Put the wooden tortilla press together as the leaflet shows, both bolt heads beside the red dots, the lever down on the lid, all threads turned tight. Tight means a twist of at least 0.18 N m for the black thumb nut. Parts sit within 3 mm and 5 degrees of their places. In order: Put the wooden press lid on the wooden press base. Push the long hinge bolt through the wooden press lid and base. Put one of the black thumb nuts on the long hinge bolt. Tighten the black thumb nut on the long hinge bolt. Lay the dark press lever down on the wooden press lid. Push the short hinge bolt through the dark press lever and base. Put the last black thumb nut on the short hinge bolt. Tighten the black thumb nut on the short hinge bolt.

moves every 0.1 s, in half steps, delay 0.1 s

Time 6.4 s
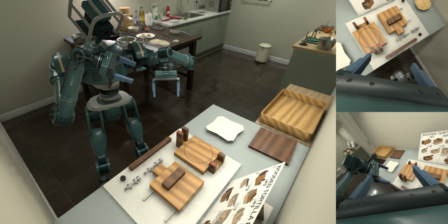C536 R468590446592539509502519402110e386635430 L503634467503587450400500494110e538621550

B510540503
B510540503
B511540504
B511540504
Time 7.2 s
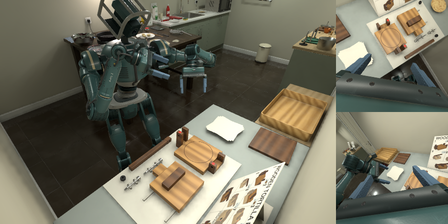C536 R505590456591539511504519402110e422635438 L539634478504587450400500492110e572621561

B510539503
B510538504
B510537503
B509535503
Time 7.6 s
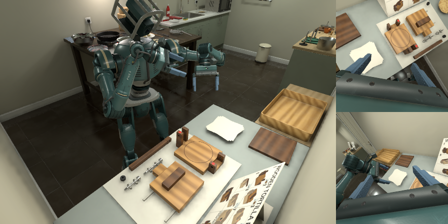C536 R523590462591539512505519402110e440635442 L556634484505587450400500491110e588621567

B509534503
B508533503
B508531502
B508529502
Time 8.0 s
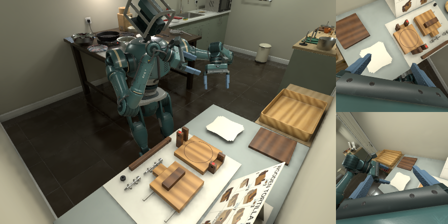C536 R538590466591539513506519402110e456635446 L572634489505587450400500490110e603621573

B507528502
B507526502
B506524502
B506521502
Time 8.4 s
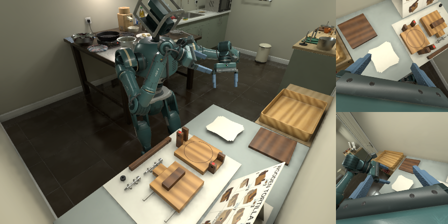C536 R551590470591539513506519402110e468635450 L584634493505587450401500490110e615621577

B505519502
B504516502
B503514501
B503512501
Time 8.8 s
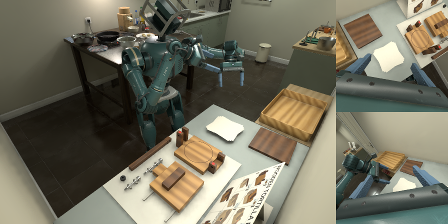C536 R560590473591539514507519402110e477635452 L593634496506587450401500489110e623621580

B503509501
B502506501
B501504500
hold
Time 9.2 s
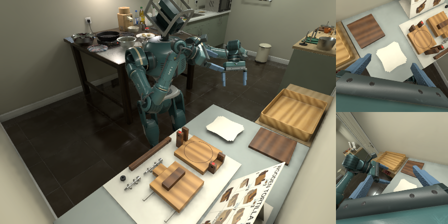C536 R564590474591539514507519402110e482635453 L597634497506587450401500489110e627621582

hold
hold
R500510482500506502500
R499522460499514506495
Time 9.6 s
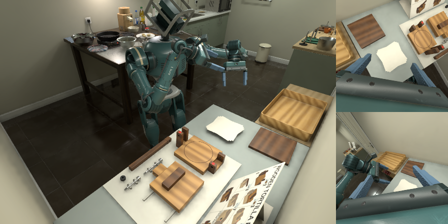C536 R564590474591539514507519402110e482635453 L597634497506587450401500489110e628621582

R496536432499524508500
R494548412499532510494
R489554405499536512500
R485554403500538514496e469514495
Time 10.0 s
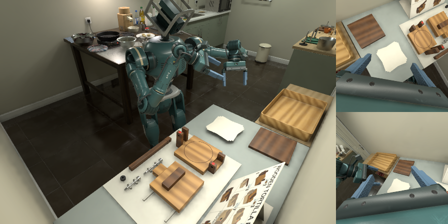C536 R564598461590544499490518402102e476637452 L597634497506587450401500489110e628621582

R481554406502538514500e473512497
R477554408502536514497e471510497
R472554411502536514500e471510497
R468552413503538512496
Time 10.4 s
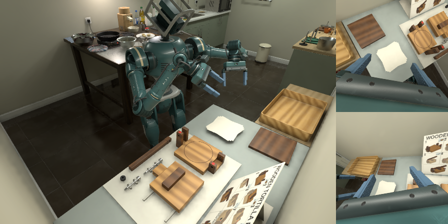C536 R560609441581553476462516409095e470640451 L597634497506587450401500489110e628621582

R464552418505538511500
R463552422505536511497
R459552426505536511500
R458552430507538511496
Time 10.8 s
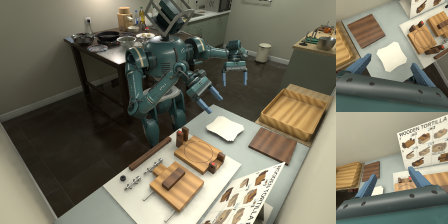C536 R553621423567561457438514423088e464642451 L597634497506587451401500489110e628621582

R454552435507538511500e490508503
R455550439507536511497
R453550445509536509500
R452550449509538509496
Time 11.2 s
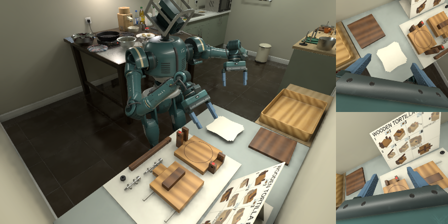C536 R544632408548568445418512444081e461643451 L597634497506587450401500489110e628621582

R450550453511538509500
R453548457511536509496
R454548463511536507500
R454548467511536505497
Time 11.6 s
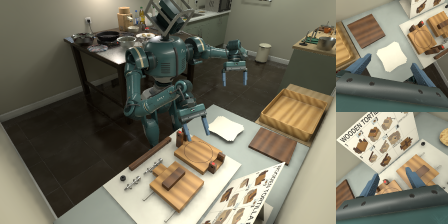C536 R533643398527575440405509469073e460644451 L597634497506587451401500489110e628621582

R454548471513536505500
R457548475513538505497
R462546480513536505500
R462546484512536503500
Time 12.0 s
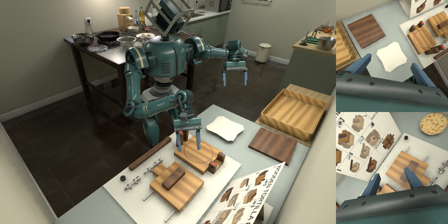C536 R523653391508581442400507497067e460645452 L597634497506587451401500489110e628621582

R464544486512536501500
R467544490514538500500
R471544493514536500500e523506505
R475544495514536500497
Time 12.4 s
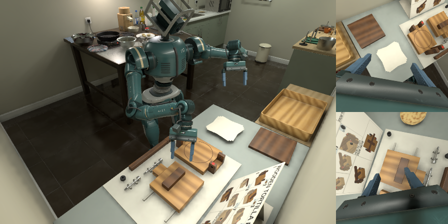C536 R515664388490587452404505528067e464646453 L597634497506587451401500489110e628621582

R479546496514536498500
R482542498512536497500
R486540500512536497500
R490538501512534497500
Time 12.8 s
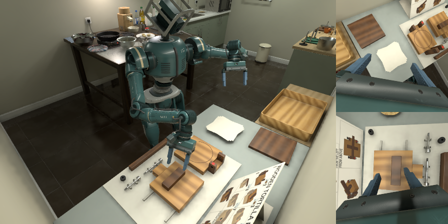C536 R510674387480592465415502553064e468646454 L597634497506587451401500489110e628621582

R494530501510526497500
R498522500506518497500
R498510500502510498500
hold
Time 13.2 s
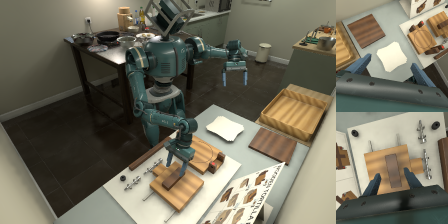C536 R509680387477594474425500567064e471645454 L597634497506587451401500489110e628621582

hold
hold
R500502500
hold
hold
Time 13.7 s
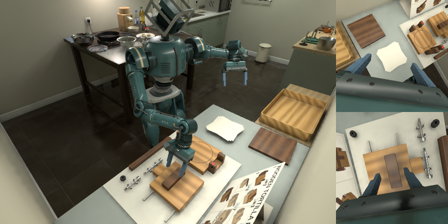C536 R509680387477594475426500567064e471645454 L597634497506587451401500489110e628621582

hold
R500512498500500502500
R498526498
R498540498
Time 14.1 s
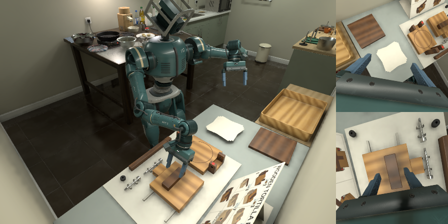C536 R509682387476594475426499567064e471645454 L597634497506587450401500489110e628621582

R496550498502498502500
R498550498
R500542498
R500530498
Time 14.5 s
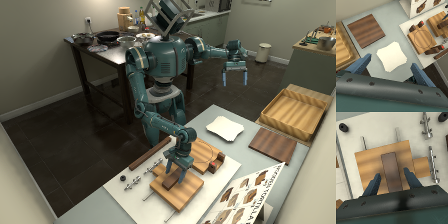C536 R508692387475594476426498567064e472648455 L597634497506587451401500489110e628621582

R498520500
hold
R500502500
hold
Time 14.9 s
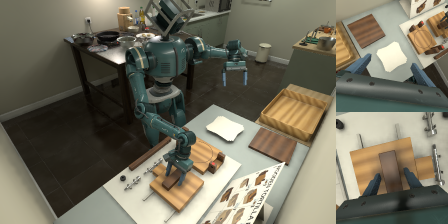C536 R508695387476594476426498567064e472649456 L597634497506587450401500489110e628621582

R500500500500500500460
R500500500500500500460
R500500500500500500460
R500500500500500500460
R500500500500500500460
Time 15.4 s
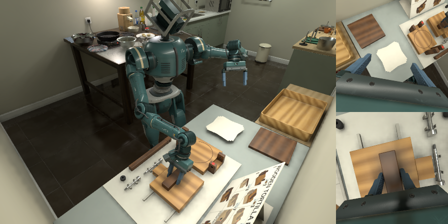C536 R508695387476594476426498567041e472649456 L597634497506587451401500489110e628621582

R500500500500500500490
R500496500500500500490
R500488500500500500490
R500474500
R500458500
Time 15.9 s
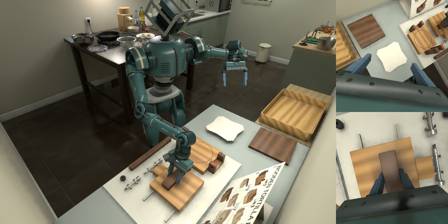C536 R508695387476594475426498567040e472649456 L597634497506587451401500489110e628621582

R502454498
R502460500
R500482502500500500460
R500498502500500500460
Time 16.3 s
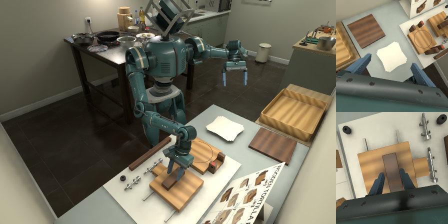C536 R508687386476594475426499567043e471647455 L597634497506587450401500489110e628621582

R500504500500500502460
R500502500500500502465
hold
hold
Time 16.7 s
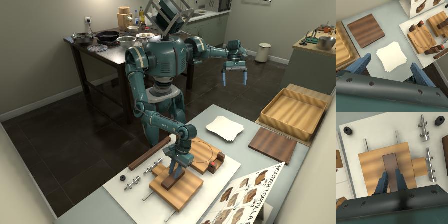C536 R508687386475594475426498567018e472647455 L597634497506587451401500489110e628621582

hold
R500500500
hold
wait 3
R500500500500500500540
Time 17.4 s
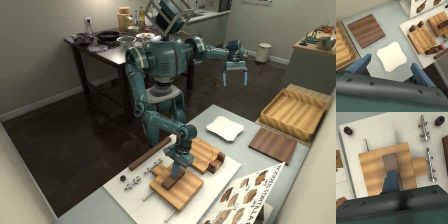C536 R508687387475594475425498567000e472647455 L597634497506587451401500489110e628621582

R500500500500500500540
R500500500500500500540
R500500500500500500540
R500500500500500500540
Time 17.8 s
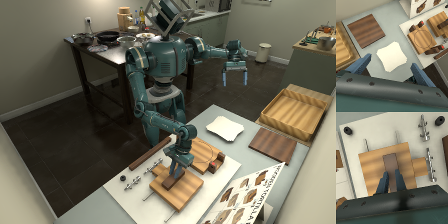C536 R508687387475594475425498567023e472647455 L597634497506587451401500489110e628621582

R500500500500500500537
hold
hold
hold
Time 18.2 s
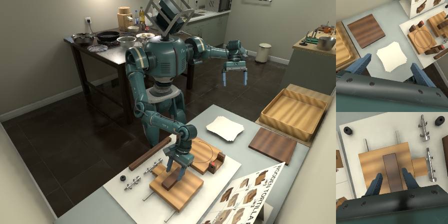C536 R508687387475594475425498567059e472647455 L597634497506587451401500489110e628621582

hold
R500502500
R498506500
R498514502500500498500
R498522502
